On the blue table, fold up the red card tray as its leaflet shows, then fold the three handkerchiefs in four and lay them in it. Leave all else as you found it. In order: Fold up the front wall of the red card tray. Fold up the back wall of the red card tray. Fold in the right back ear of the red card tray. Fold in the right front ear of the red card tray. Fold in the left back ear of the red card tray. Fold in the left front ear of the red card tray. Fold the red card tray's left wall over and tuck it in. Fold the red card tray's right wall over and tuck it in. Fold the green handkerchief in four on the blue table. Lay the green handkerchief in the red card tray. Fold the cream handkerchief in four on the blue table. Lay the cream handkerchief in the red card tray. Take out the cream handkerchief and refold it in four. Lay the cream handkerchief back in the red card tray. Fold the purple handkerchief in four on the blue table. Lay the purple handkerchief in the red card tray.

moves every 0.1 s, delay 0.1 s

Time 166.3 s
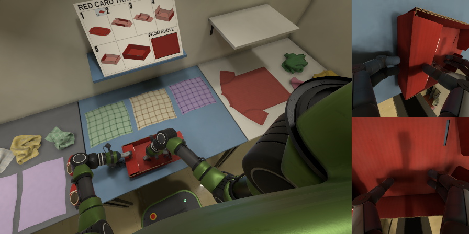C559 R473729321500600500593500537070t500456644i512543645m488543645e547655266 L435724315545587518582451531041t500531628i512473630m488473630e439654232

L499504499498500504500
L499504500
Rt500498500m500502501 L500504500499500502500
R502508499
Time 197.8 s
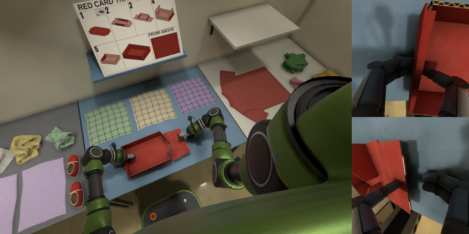C560 R511728346453586482580551532044t500469629i512531631m488531630e546654283 L430731313507600503593492537004t500520628i512499629m488499629e442655227

R493502496
R488500494
R484499493
R481499491
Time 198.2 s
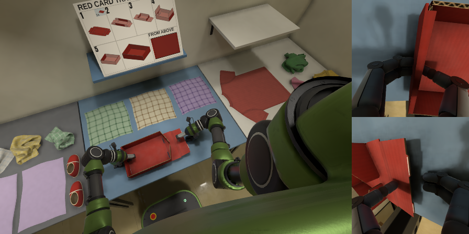C560 R508728344453586481580550532046t500468630i512531630m488531630e546654281 L430731313507600503593493537004t500520628i512499629m488499629e442655227

R481499492 Li500509495m500511493
R484499492
R488500494
R493500496
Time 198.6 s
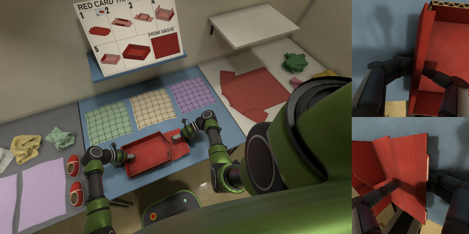C560 R502728342453587481580550532046t500468630i512531630m488531630e545654279 L430731313507600503593492537004t500520628i512499629m488499629e442655227

hold
hold
hold
Lt500489494i500507496m500508495
Lt500496498i500503499m500503498
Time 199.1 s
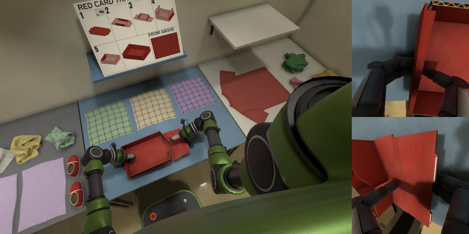C560 R501728341453586482580550532046t500468630i512531630m488531630e545654278 L430731313507600503593492537004t500520628i512499629m488499629e442655227

Lt500501500i500499500m500499500
Lt500502500i500498500m500498500
Lt500503500i500496500m500496500
Lt500504500i500495500m500496500
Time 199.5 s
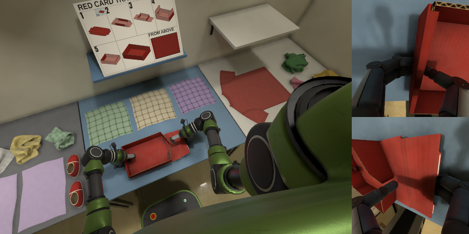C560 R501728341453586482580550532046t500468630i512531630m488531630e545654278 L430731313507600503593492537009t500523629i512497629m488497629e442655227

Lt500513503i500480501m500480501
Lt500520515i500473503m500473503
R500499499 L501499499t500524516i500467514m500467514
Li500479513m500479513
